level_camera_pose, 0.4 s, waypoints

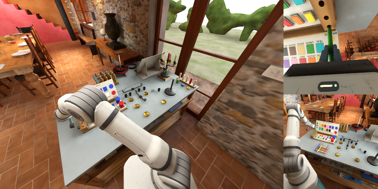R -525 608 452, -36 70 61, -86 0 -51, 14. Base. Camera 745, 0 68 73, 100 0 0
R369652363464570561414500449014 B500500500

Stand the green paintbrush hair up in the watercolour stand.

R369656363464570561414500449000
